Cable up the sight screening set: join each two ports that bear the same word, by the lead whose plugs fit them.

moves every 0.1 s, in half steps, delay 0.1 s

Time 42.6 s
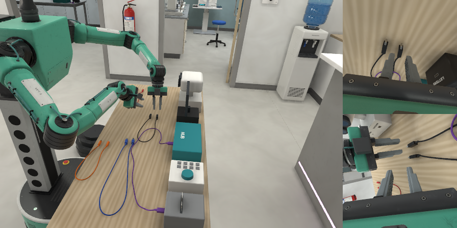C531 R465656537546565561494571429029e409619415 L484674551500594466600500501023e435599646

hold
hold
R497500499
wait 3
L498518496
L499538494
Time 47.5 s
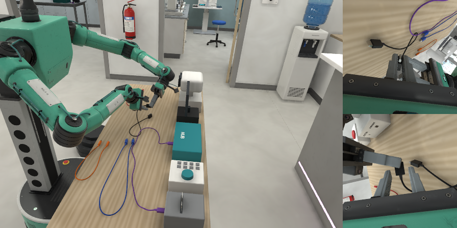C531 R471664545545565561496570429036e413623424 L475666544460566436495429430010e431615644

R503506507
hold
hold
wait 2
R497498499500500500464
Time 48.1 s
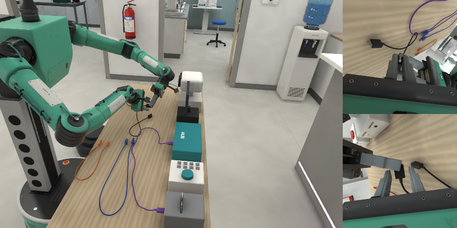C531 R472665546545565561495570429036e414623425 L475666544460566436495429430010e431615644

hold
hold
hold
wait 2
L497498499499500498515
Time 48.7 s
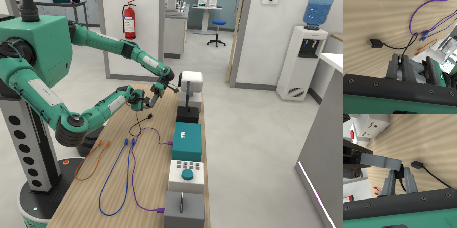C531 R472665546545565561495570429019e414623425 L475666544460566436495429430010e431615644

hold
hold
hold
L506484513
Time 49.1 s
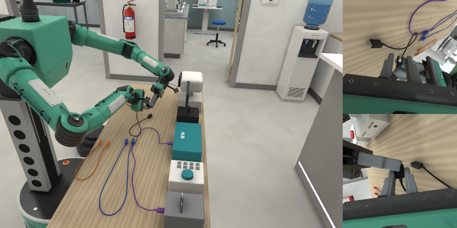C531 R472665546545565561495570429019e414623425 L475666544460566436495429430025e431615644

L520460537
R512500497491500500500 L529450551506490499500
R537504495475500502500e541458530 L525462548515474500500
R565508489458500503500e565434555 L517480543522460501500
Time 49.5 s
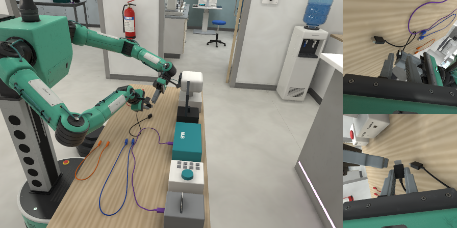C531 R474666545545568558495566425019e418620428 L480659551464568436499431427025e430609650

R583510486445500504500 L509496540526452504500e483462547
R589518483439502505500 L502504539527448506500
R585526480437502506500 L499506538527448508500
R574536479441502504500 L495508539526446510500
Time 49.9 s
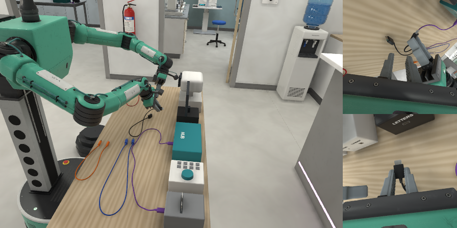C531 R492670542542587526493532405019e432606447 L481659560484579441528447420025e426601660

R556540482451500502500 L494508537523448514500
R536534487464500503500 L493508540524446516500
R512516493483500501500 L493510538523446518500
L492508536520446520500
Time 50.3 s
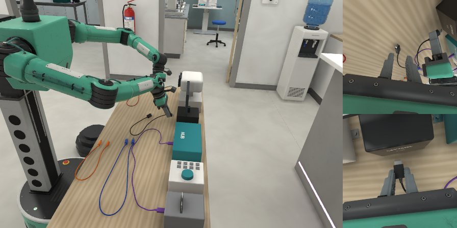C531 R503677539540592497493500400019e436604462 L481661569496588453563465430025e423596665

L489508535519448522500
R497500497 L490506537517448523500e500480504
L493506538513448525500
L491506534510452524500
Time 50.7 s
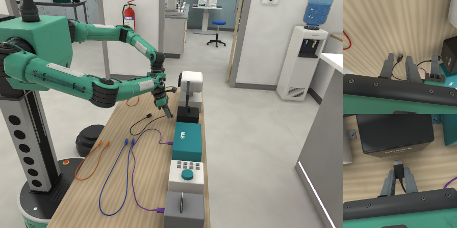C531 R503677539540592497493500400019e435604462 L479663577497593463589486457025e421592667

L490506528507458521500
L493502518505472515500
hold
L497498499501496502500
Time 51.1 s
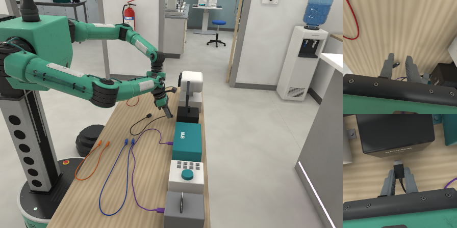C531 R503677539540592497493500400019e435604462 L478664583493594466598500482025e420592669

hold
hold
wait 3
R497496497 L498498496
hold
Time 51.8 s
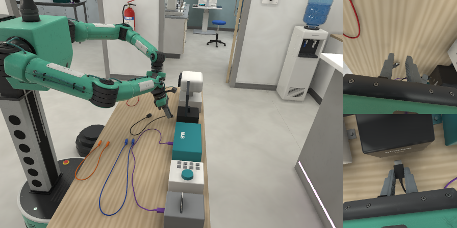C531 R503677539540592497493500400019e435604462 L478664583494594466598501483025e420592669

R499496498
L497498497
hold
R498498496
R503494492
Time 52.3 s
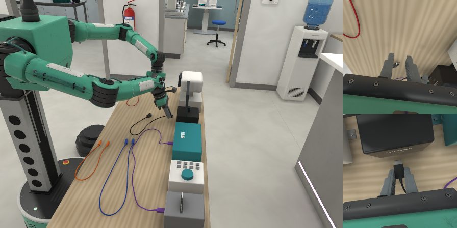C531 R503677539540592497493500400019e435604462 L478664582494594466598501483025e420592668

R510492487
R512492488e503490503
R512496493e504494509
R516496497
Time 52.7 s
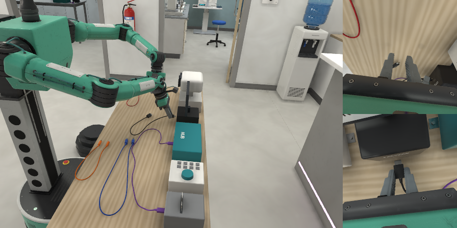C531 R505676537540592497493500400019e436603461 L478664582494594466598501483025e420592668

R516496497501502497500
R515498495500502496500
R522498495499500494500 L499498498
R526498495
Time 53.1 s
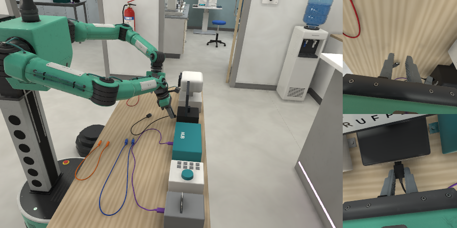C531 R508676537541591497492500400019e436603463 L477664582494594466598500483025e420592668

R530498494
hold
R522498495501502493500
hold
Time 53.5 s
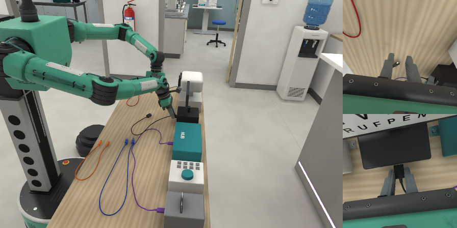C531 R509676537540591496493499400019e436604464 L477664582494594466598500483025e420592668

hold
R511498495501500497500
R503498497502500499500
R497498497500502500500
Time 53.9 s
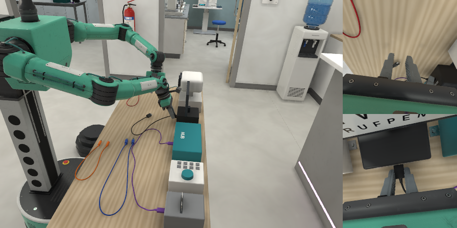C531 R509676537540591497493500400019e436604463 L478664582494594466598500483025e421592668

R495498498
hold
hold
R497498497501500502500
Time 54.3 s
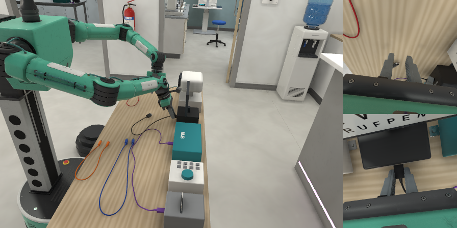C531 R509676537541591496492499400019e436603463 L478664582494594466598501483025e420592669

R495498498501500502514
hold
hold
hold
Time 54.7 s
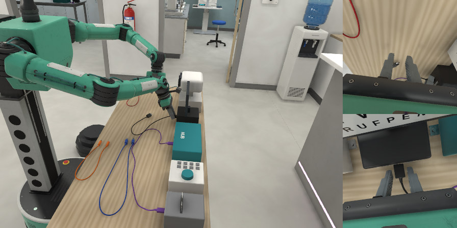C531 R508676537540592497492500400033e436604463 L478664582494594466598500483025e420592669

R497494499
R488472498
R476450500504500498500e501476478 L498498494
R458444494514500498500e497474449 L495500474
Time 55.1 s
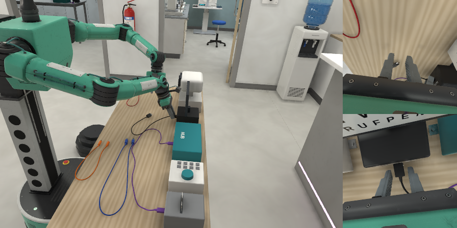C531 R507673537540592497492500400033e436601460 L478664582494594466598501483025e420592668

R442456488525500498500e487490425 L493504449
R429466478536500497500e467516394 L491510423
R416472473544500496500e452528379 L491514408
R408476468549500496500e436536373 L489522404
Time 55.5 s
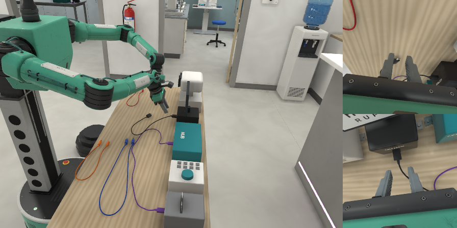C531 R494664534542589515492520402033e430602439 L477666570493594466598501483025e427594660

R403476468551500497500e424538376 L490528411
R401476469551500497500 L491532425499500498500
R406476469550500496500 L493530444
R419478474544500496500 L495516469
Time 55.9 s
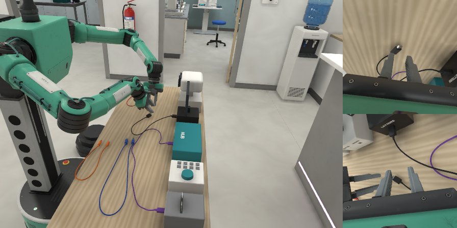C531 R475659528544577546493554416033e412610414 L475672553494594466598500482025e434598649

R432482479536500497500
R460488489521498498500
hold
hold
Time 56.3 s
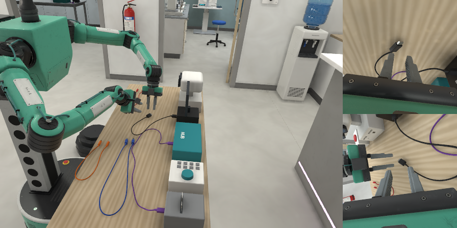C531 R463656524546565561495571429033e401614405 L475674550494594466598500483025e434599648

R499500503
hold
hold
hold
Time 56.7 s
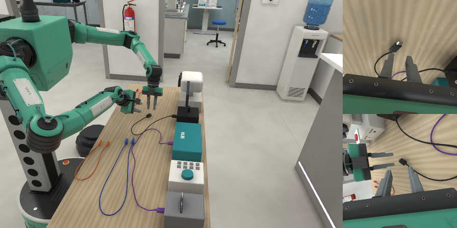C531 R463656524545565561495571429033e401614405 L475674550494594466598500483025e434599648

R496500502 L499498503
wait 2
R498498501
hold
R501502506496494500500 L498498505
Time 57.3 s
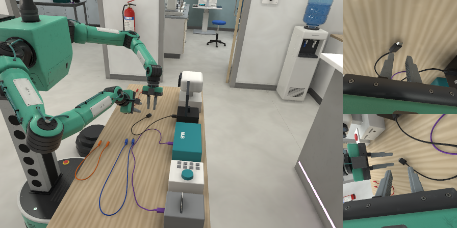C531 R463656524545565561495571429033e401614405 L475674551494594466598500483025e434599648

R502510519485482500500e540466522 L497498514
R503518531474468500500e561454539 L500498524
R505522541466458497500e571450554 L501498528
R507526545463452494500 L501498532
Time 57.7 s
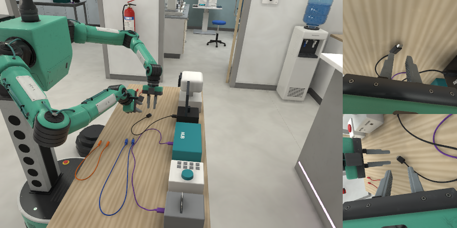C531 R464659528535573559507561421033e412606412 L476674554494594466598500483025e432598651

R508526544461450491500 L501498537
R508526542461450486500 L500498539
R508526542462450482500 L500498539
R509528540464450478500 L501498537
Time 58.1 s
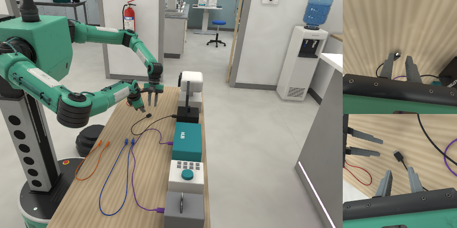C531 R466665538522585547542535416033e425599428 L476674562494594466598500483025e429598656

R510532537468450477500 L502500534
R512532532473454477500e532482564 L499500529
R509528526477462477500 L500498524
R505518517484472483500 L499498518
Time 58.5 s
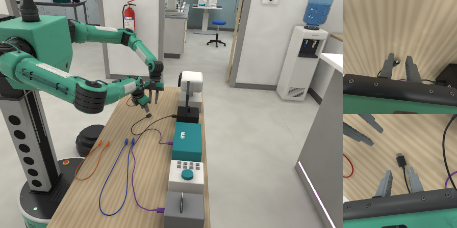C531 R469672545523591535573508432033e432595442 L477674569494594466598500483025e426598661

R501508506
hold
hold
hold
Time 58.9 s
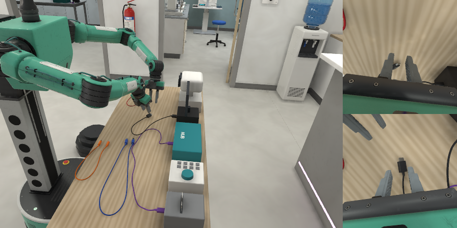C531 R470674547524592532579500439033e433595444 L477674571494594466598500482025e426598661

R497498499499500498500
hold
L499498498
hold
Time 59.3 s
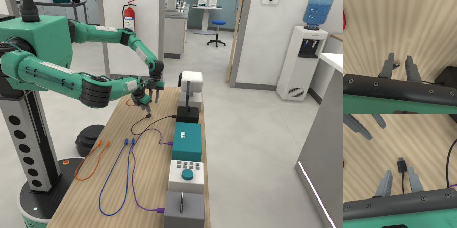C531 R470674547525592532579500439033e433595444 L477674571494594466598500483025e426598661

hold
hold
R504514500
R509530500501498502500
R508538503
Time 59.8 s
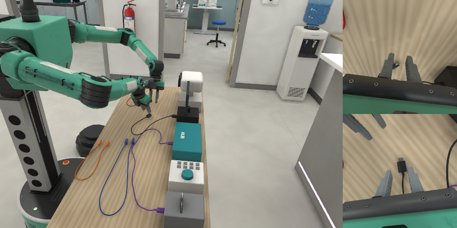C531 R470676548525592532579500439033e433597445 L477674571494594466598500483025e426598661

R506536504500500500500
R502526504
R499518503
hold
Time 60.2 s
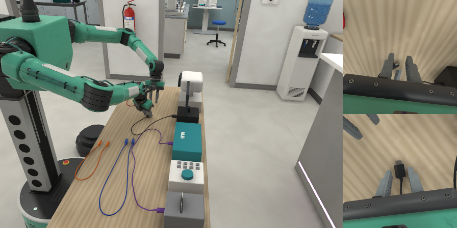C531 R472683548524592532579500439033e433601447 L477674571494594466598500483025e426598661

hold
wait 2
R499498498
R498498496
R498498496
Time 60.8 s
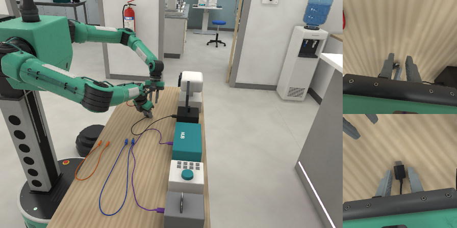C531 R472684548524592532579500439033e433601447 L477674571494594466598500483025e426598661

hold
hold
R497498499500500500467
hold
hold
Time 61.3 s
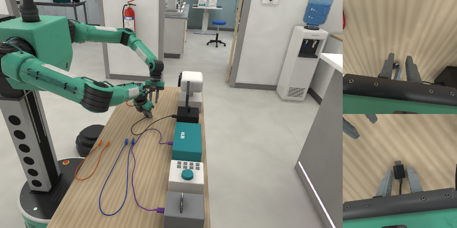C531 R472684548524592532579500439021e433601447 L477674571494594466598500483025e426598661

hold
R500484496500504500500
R503460492500510500500
R511440476500520500500e500466480
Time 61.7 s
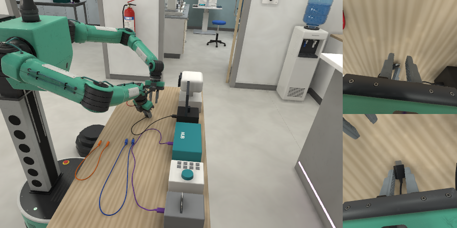C531 R472682548525592531578500437021e433600446 L477674571494594466598500483025e426598661

R522430451500532500500e496458467
R533438425502544499500e489466455
R544458405500552500500e481480447
R552476390500556500500e479488448
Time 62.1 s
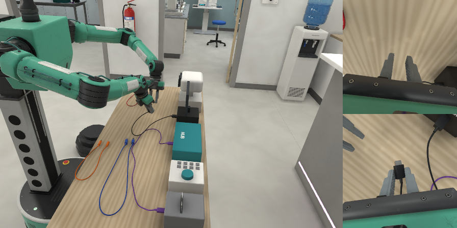C531 R478669536532592524559500419021e431592437 L477674571494594466598500483025e426597661

R554492383500558500500e480494454
R556508388499558498500
R560518402499556498500
R556534428500550500500
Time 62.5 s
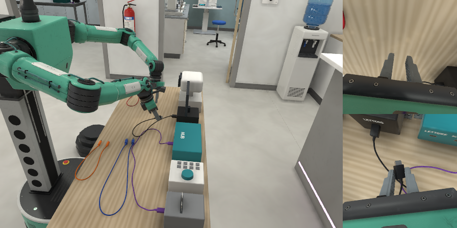C531 R491669513540591509520500402021e427593428 L477674571494594466598500483025e426598661

R553544457500544500500
R538538481499530498500
R517518495499514498500
hold
